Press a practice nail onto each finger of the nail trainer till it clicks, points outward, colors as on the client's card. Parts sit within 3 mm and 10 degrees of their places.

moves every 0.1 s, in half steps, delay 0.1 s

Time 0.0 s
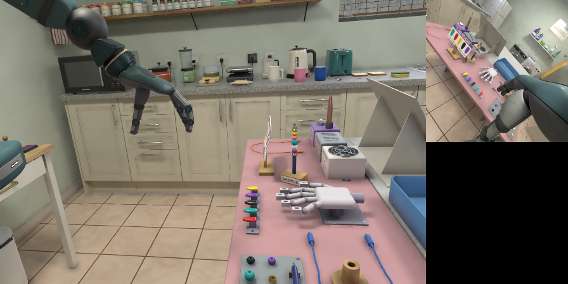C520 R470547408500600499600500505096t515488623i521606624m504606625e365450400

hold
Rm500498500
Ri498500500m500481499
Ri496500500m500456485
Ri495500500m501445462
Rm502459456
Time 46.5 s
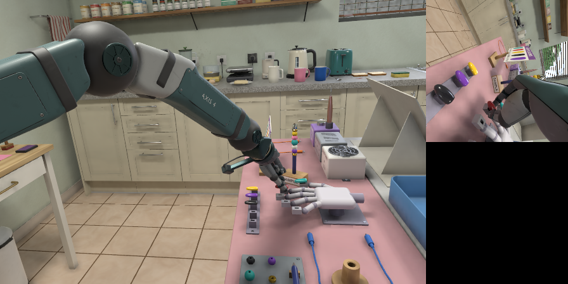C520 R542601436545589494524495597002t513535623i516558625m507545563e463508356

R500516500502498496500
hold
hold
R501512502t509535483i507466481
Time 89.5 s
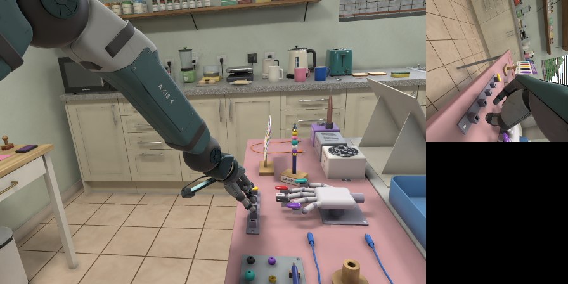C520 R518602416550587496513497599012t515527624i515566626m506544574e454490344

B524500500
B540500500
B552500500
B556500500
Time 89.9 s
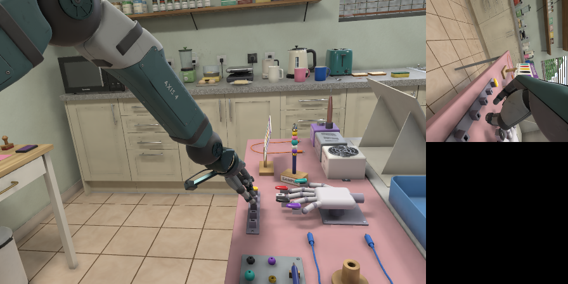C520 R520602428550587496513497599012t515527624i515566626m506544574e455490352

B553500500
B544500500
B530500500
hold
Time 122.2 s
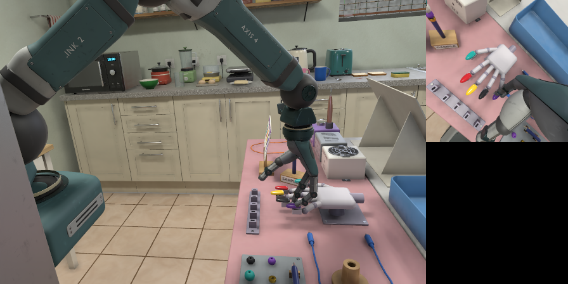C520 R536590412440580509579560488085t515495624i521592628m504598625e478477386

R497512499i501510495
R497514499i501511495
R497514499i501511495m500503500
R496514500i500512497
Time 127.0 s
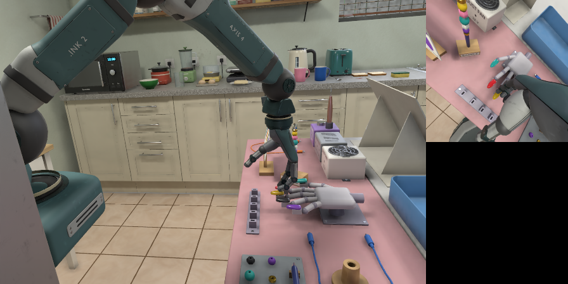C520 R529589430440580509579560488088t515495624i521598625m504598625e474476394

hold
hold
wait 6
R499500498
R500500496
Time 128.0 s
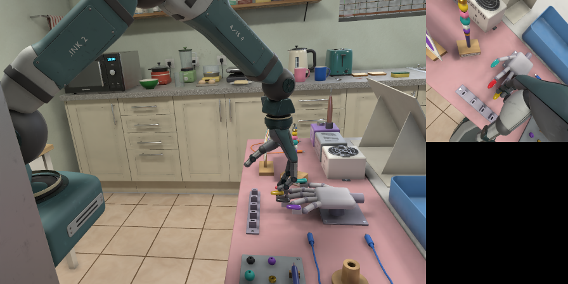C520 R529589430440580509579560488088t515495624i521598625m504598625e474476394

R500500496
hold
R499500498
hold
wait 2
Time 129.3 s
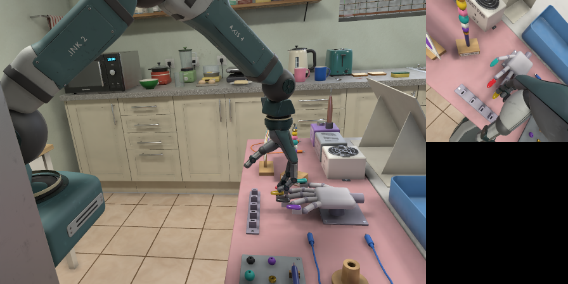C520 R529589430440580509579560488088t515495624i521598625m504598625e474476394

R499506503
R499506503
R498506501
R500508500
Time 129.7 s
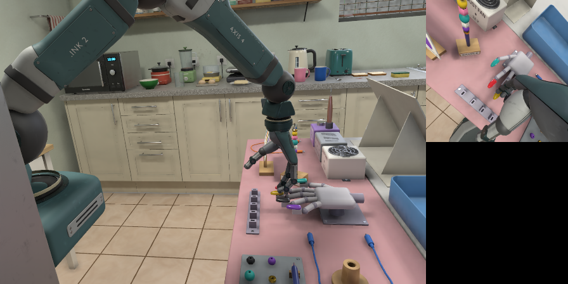C520 R529590430441580509579560488088t515495624i521597625m504598625e474477394

R497510499
R497512499i499503500
R496514500
R497514499i499505499
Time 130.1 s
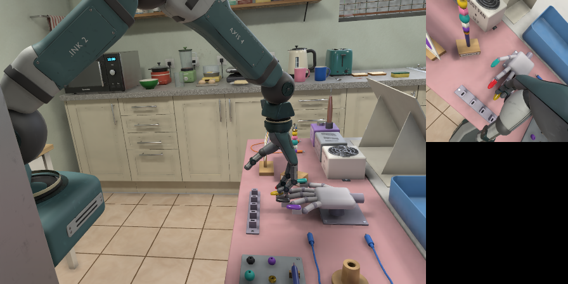C520 R529591430441581510580559488085t515495624i522595626m504596625e474477394

R494518499i499506499m501504501
R494520499i499507498
R494520499i499508498m501506500
R494520499i498509498
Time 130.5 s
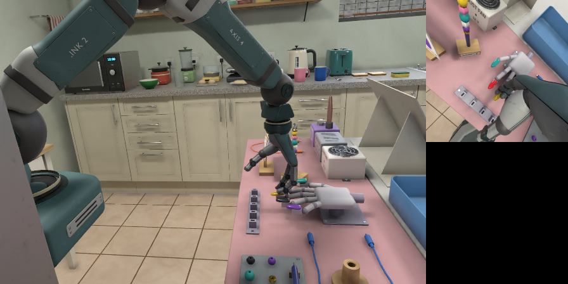C520 R529592430442581510580559489084t515495624i522594626m504594625e474477394

Ri498511498m501508500
Ri498512498m501509501
R494514499i498512497m502509501
R494510499i497513496m502510501
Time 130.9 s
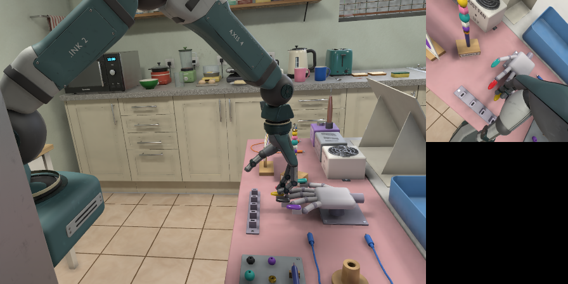C520 R529592430442581510580558489084t515495624i522594627m503595625e474477394

R496504498i497513496
R496498498i497512496m502510500
R499492498m502510500
R502488499i496507498
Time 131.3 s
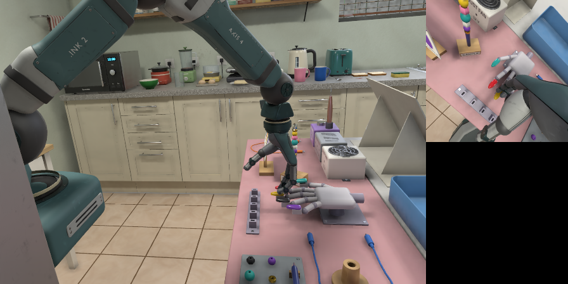C520 R529591430441580509580559488091t515495624i521602624m504600626e474477394

R503484498i498503499
R502482499i501494502m500498500
Ri502491503m499494500
Rm499493500
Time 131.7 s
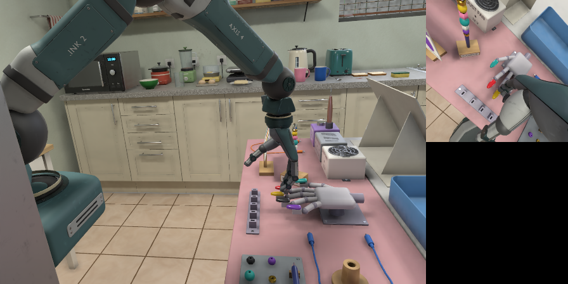C520 R529588430441580509579560488094t515495624i520604624m505605625e473476393

R500500500i501496501
hold
R501498502
R509490506
R518482515
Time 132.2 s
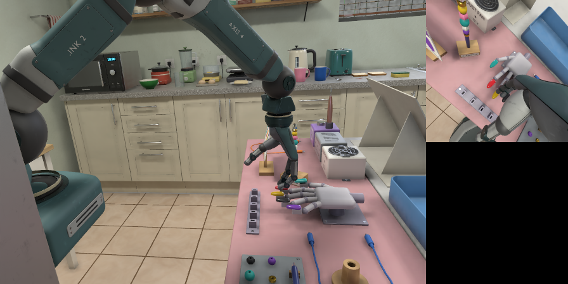C520 R529588430440580509579560488088t515495624i521598625m505599625e473476393

R540486531
R560494548
R567502552
R562502547
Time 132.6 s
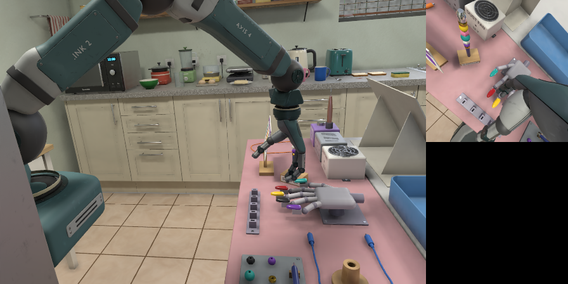C520 R537585436440580509579560488088t515495624i521598625m505599625e477481396

R548506536
R537510529
R522516517
R509518506
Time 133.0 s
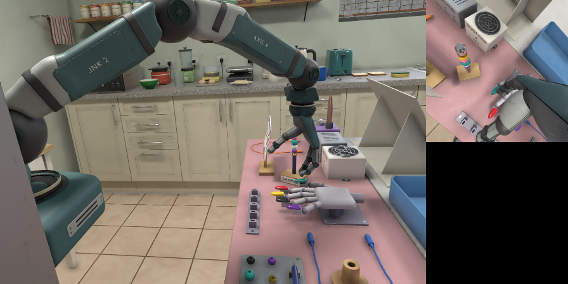C520 R547586444440580509579560488088t515495624i521598625m505599625e483493401

R500514500
hold
R500502500
hold
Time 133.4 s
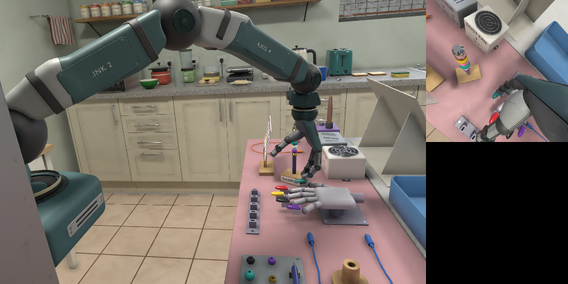C520 R548589445440580509579560488088t515495624i521598625m505599625e484495401

R500502500
hold
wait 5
R500502500
R500504500
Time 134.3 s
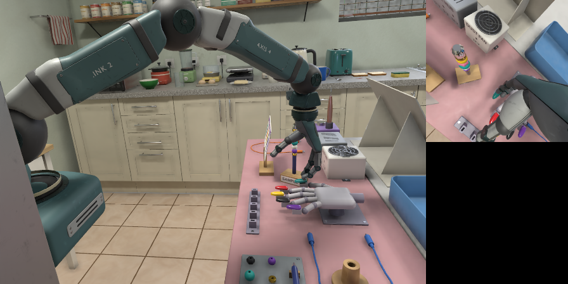C520 R549589445440580509579560488088t515495624i521598625m505599625e484495401

R498506501
R498506501
R498506501
R500508500
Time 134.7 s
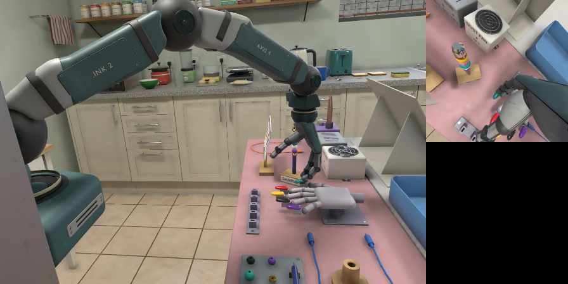C520 R548590445441580509579560488088t515495624i521598625m505599625e484496402

R500510500
R497512499
R496514500i500503500
R496516500i500504499
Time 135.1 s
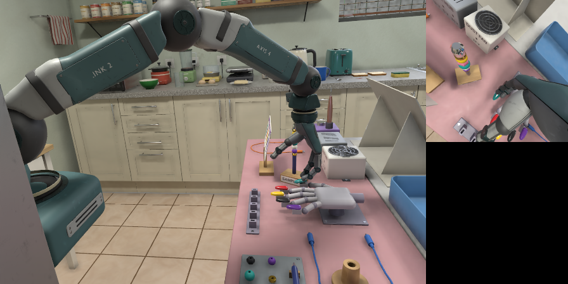C520 R549590445441580510580559488086t515495624i521595626m504597625e484496402

R496520500i500505499m499502500
R494522499
R493524500i501507499m499504500
R493526500i501508498
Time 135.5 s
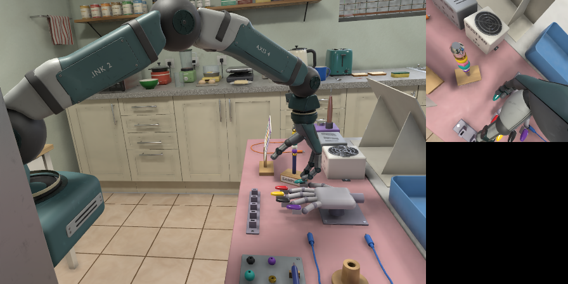C520 R549591445442581510580558489084t515495624i521594626m504595625e484496402

Ri501510498m500506500
hold
R492512498i499507498m501508501
R493508500i498505499
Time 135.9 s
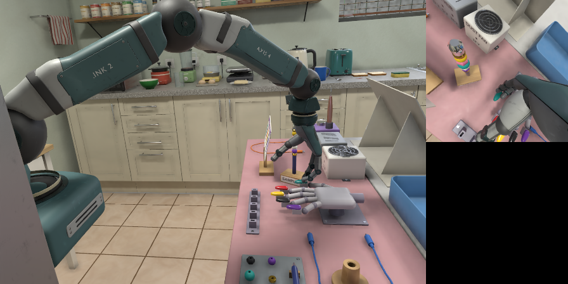C520 R549592445442581510580559489087t515495624i523600625m503594624e484496402

R494500499m501509501
R497496499i497502499m501509501
R499490498i497500500
R502486499i497497500m501507500
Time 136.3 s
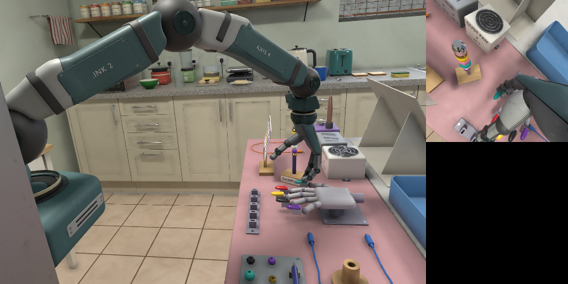C520 R548591445441580509579560488091t515495624i523605624m504598626e484496402

R501482497i497495501m501505500
R500482500i500495501m500497500
R500488500i501497501m500495500
Rm500495500
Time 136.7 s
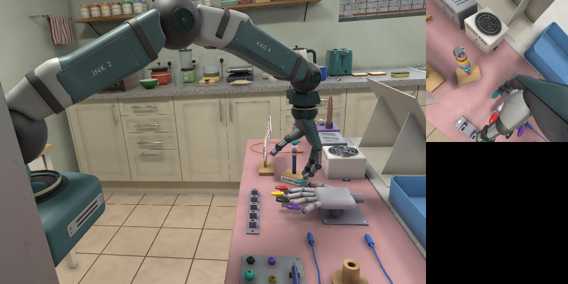C520 R549588445441580509579560488091t515495624i520600625m504602626e484495401

hold
hold
R498480501t500492499i500507499m500507500
R497458495
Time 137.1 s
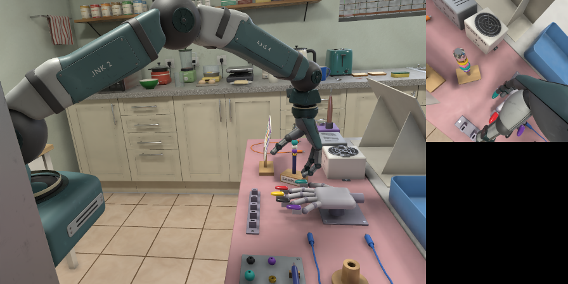C520 R549587445440580509579560488089t515495624i521599625m504599626e484495401

R486440473
R469438446
R456448421
R449460409
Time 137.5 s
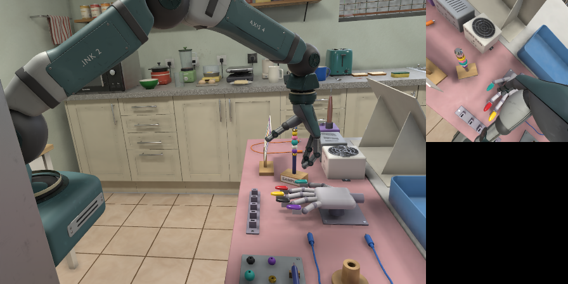C520 R545576438441580509579560488096t515488623i521606624m504606626e480485397

R446468404
R447470403
R449470405
R450472411
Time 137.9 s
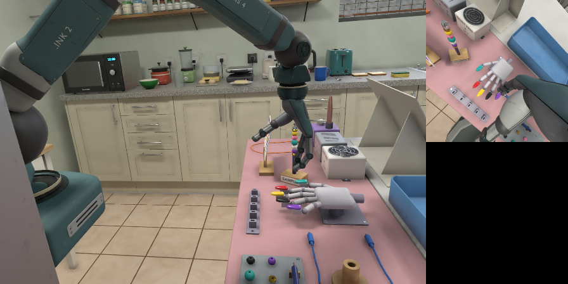C520 R534569418441580509579560488096t515488623i521606624m504606626e469470387

R457476423
R466480437
R477486455
R485492472
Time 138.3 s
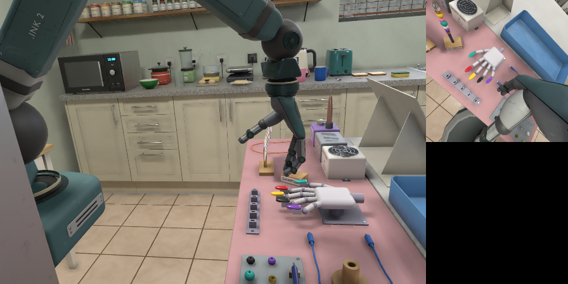C520 R525564403441580509579560488096t515488623i521606624m504606626e460461378

R492496486
hold
hold
hold
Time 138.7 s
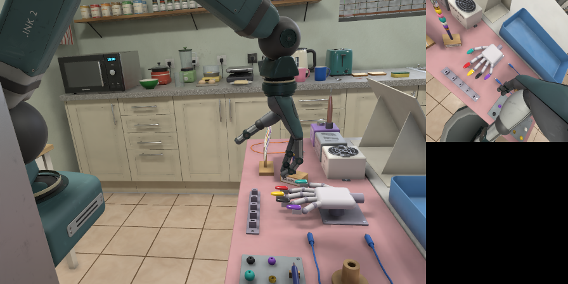C520 R524564401441580509579560488096t515488623i521606624m504606626e458459376

hold
hold
hold
hold
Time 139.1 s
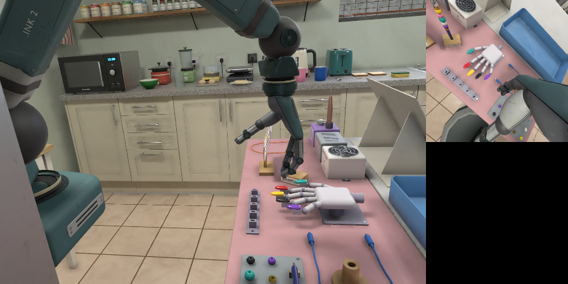C520 R524564401440580509579560488096t515488623i521606624m504606626e458459376

hold
hold
hold
hold
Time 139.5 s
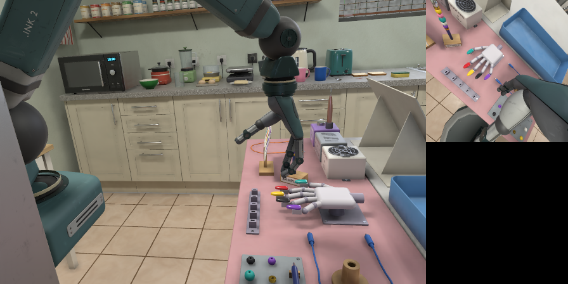C520 R524564401440580509579560488096t515488623i521606624m504606626e458459376

done
